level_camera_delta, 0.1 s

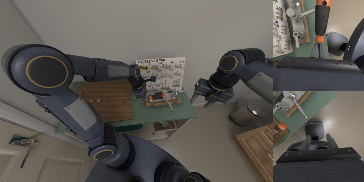R 290 386 232, 0 100 0, 90 0 -43, 53. L 61 509 344, 39 92 -5, -12 0 -99, 5. Base. Head 25 52. Camera 1584, 0 78 62, 100 0 0

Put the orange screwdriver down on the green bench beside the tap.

R542519474500510500500 L486507507500472510495 B500500500
